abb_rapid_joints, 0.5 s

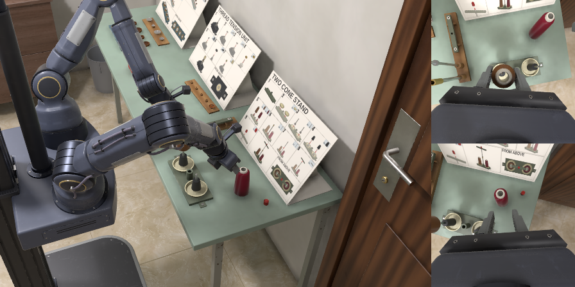R joints 22 40 26 111 93 -22 50, 533 -176 182, 47 17 -87, 34 -94 0, 40. L joints -12 41 15 121 82 -30 95, 451 37 187, 45 -12 -88, -26 -97 0, 47. Torso joints 574. Base. Camera 15 -1174 1302, 31 67 -67, 92 -39 4
T_ROB_R: MoveAbsJ [22.1,39.8,26.2,111.4,93.4,-21.7,49.7], vmax, fine, tool0;
T_ROB_R: g_MoveTo 39.6;
T_ROB_L: MoveAbsJ [-11.6,41.3,15.5,121.3,82.0,-30.4,94.7], vmax, fine, tool0;
T_ROB_L: g_MoveTo 46.6;
Set_torso [574.4];
Set_base [0.0,0.0,0.0];

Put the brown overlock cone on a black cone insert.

T_ROB_L: MoveAbsJ [-10.0,47.4,14.7,121.1,69.8,-31.4,105.1], vmax, fine, tool0;
T_ROB_L: g_MoveTo 36.8;
Set_base [0.1,-0.2,0.0];
